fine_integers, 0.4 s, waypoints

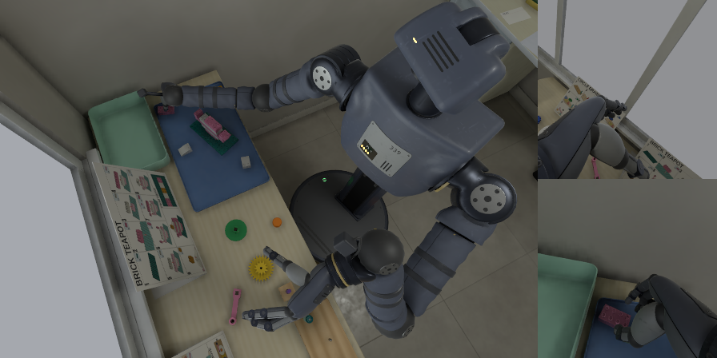R 392 -751 68, 29 -18 -94, -54 -84 0, 24, tips 15 19 124, 15 73 125, 6 44 74, -10 40 66, -22 39 59. L 552 50 542, 46 -75 -48, -84 -54 4, 96, tips 15 12 123, 21 -106 124, 4 -106 125, -13 -107 122, -28 -104 102. Base. Camera 558 85 1160, -23 -27 -93, -76 65 0
39210,-75111,6750,28820,-8413,5044,2438,1530,1912,12431,1497,7336,12528,639,4365,7390,-1003,4018,6583,-2151,3929,5941,55172,4992,54208,20589,-10935,11935,9600,1505,1196,12309,2110,-10564,12424,396,-10618,12530,-1255,-10691,12154,-2815,-10439,10221,0,0,0

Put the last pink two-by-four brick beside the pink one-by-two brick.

39787,-75719,6028,28819,-8407,5041,2500,1518,1900,12463,1491,7423,12555,635,4327,7446,-1007,4028,6575,-2133,3926,5910,55164,5029,54182,20587,-10934,11935,9600,1503,1195,12310,2112,-10562,12425,394,-10616,12531,-1257,-10692,12153,-2816,-10437,10222,31,-1,-7
